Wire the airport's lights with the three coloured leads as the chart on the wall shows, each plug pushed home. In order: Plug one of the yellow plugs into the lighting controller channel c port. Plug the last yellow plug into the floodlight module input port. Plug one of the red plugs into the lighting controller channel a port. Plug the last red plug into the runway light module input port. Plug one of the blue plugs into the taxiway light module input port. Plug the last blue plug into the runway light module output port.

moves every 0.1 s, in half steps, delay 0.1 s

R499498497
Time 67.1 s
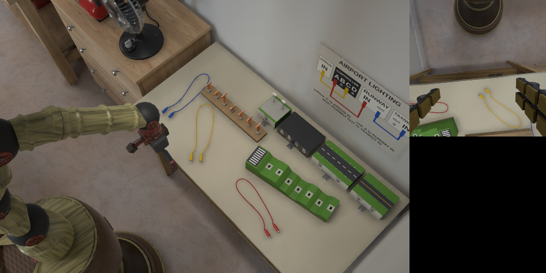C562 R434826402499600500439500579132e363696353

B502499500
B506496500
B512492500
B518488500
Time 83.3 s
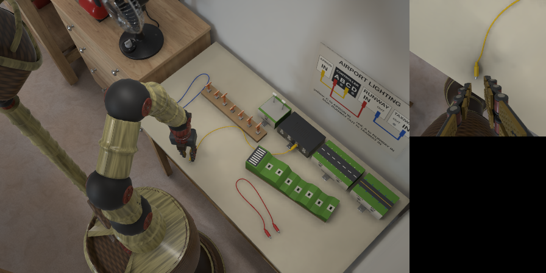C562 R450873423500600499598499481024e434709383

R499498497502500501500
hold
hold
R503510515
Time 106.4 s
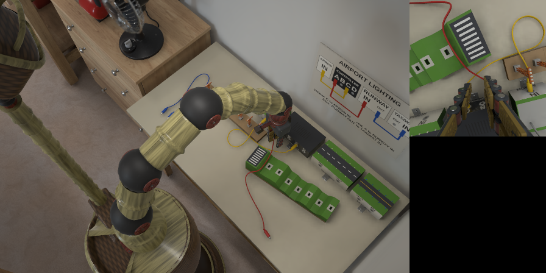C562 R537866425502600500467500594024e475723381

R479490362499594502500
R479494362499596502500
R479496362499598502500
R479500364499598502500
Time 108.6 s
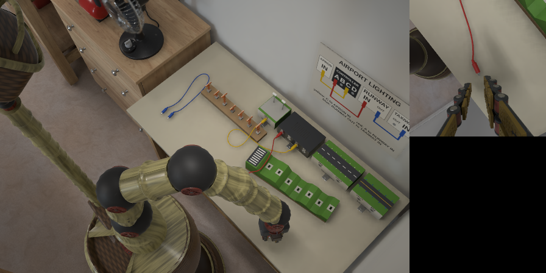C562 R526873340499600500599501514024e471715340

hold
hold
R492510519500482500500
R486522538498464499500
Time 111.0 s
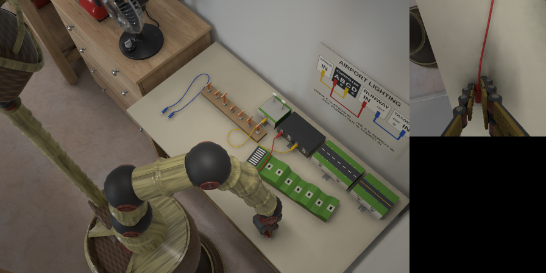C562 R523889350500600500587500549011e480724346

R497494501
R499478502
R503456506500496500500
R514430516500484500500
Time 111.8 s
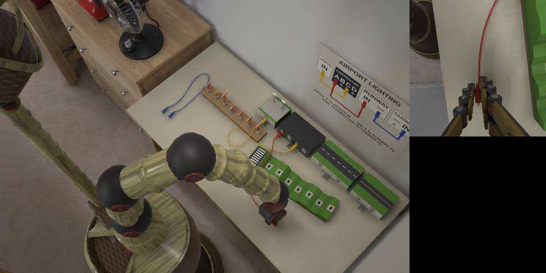C562 R530869358501600499570500572010e471714349

R564448571501432503500
R566458571502430501500
R566468572501432498500
R566474571501432498500
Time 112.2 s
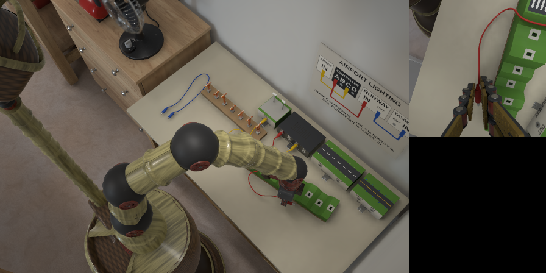C562 R544861373500600500529500596010e474715355

R565482573501432498500
R567490574500430500500
R569500575500432500500
R567516574501434498500
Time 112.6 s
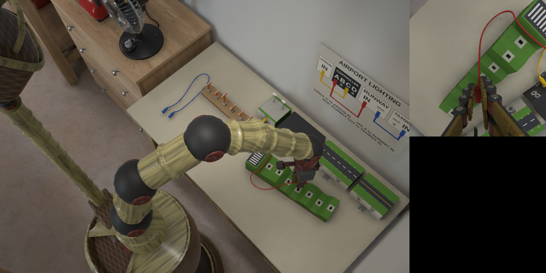C562 R557859389499600499481501598010e483721363

R564534571503436499500
R551556557503444499500
R539570541501454498500
R522574523502466496500
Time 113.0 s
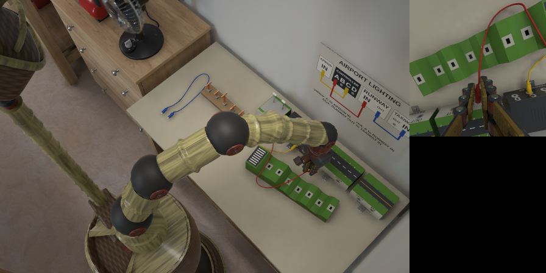C562 R569869401499600499444500583010e494733370

R513566514502476496500
R506552506502486496500
R503542504
R502522501501500498500
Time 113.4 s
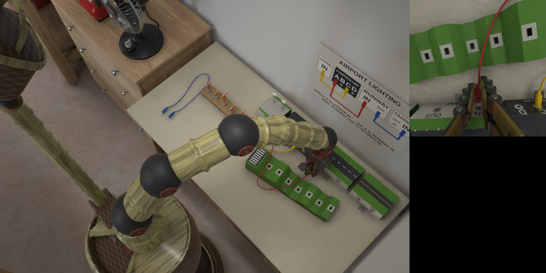C562 R571881403500600500434500575010e498741373

hold
hold
hold
hold
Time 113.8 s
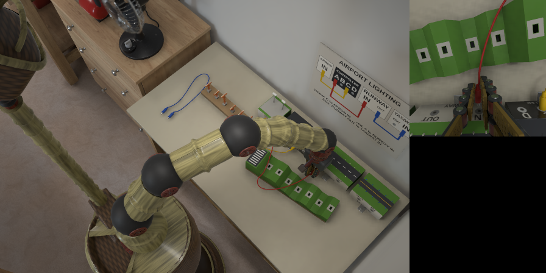C562 R571883403500600500435500576010e499742373

R502496505500498500500
R508496511500496500500
R510494512
R509496509
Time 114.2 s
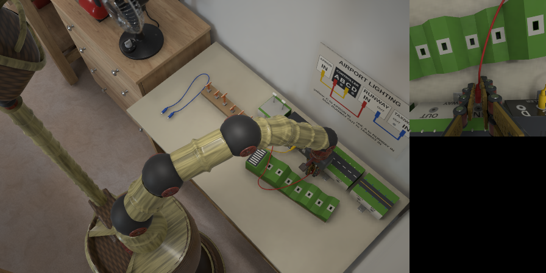C562 R573882405500600500433500575010e500743374

R508496506501500498500
R507494508
R510492510
R512490511
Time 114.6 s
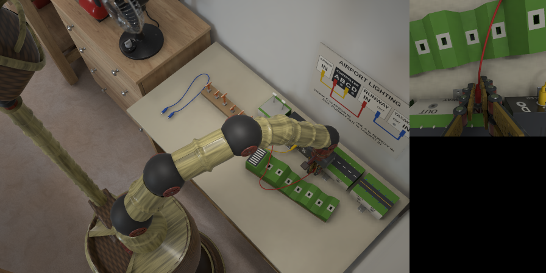C562 R574882406500600500434500575010e500744375

R514490512
R514490512
R516490513
R512490511
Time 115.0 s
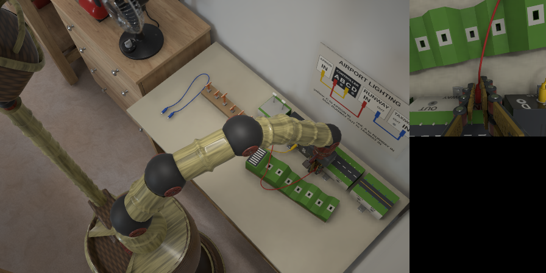C562 R575882407499600499433500575010e501745375

R510490510
hold
hold
R504494505
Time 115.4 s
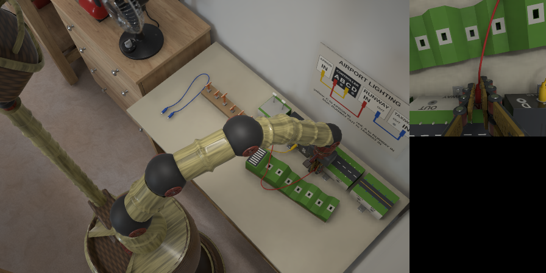C562 R575882407499600499433500575010e502746375

R499498502502500496514
R498498499
hold
hold
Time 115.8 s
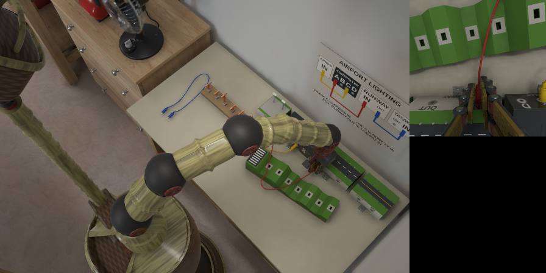C562 R575882407500600500433500575010e501745375

hold
hold
hold
hold
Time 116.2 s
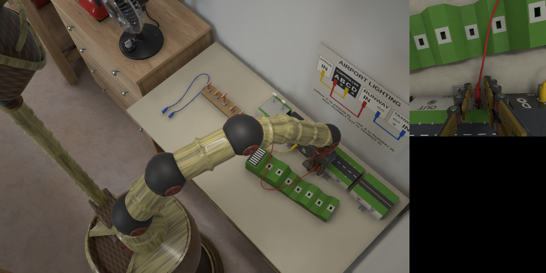C562 R575883407500600500433500575024e501745375

R496492500
R487474502500498500500
R474452506501494498500
R444434520501480498500
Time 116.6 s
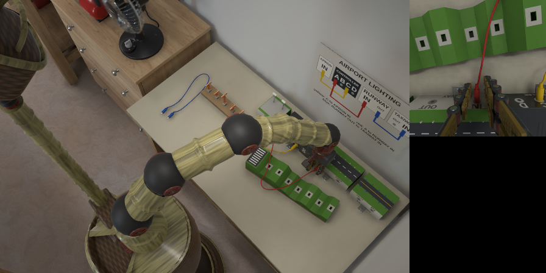C562 R573878407501600500432500574024e498741374

R414430534500462500500
R390436548499446502500
R380448556499434502500
R373460559499424502500
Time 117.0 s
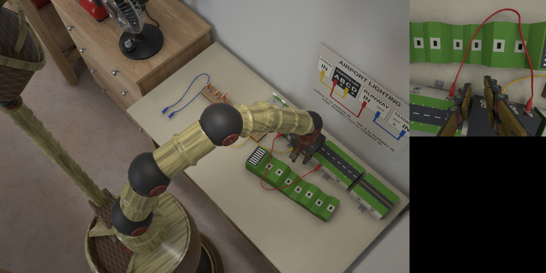C562 R553866415501600501412501547024e484727376

R372468561499418502500
R372474561499412502500
R370478562498408504500
R370482562498404504500
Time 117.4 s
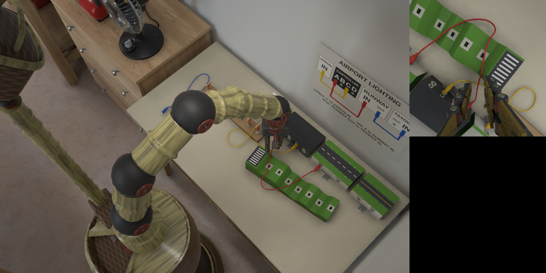C562 R527861427501600500401501489024e468718380

R374484562499400502500
R375488560501400503500
R375492560500400504500
R375494560500400504500
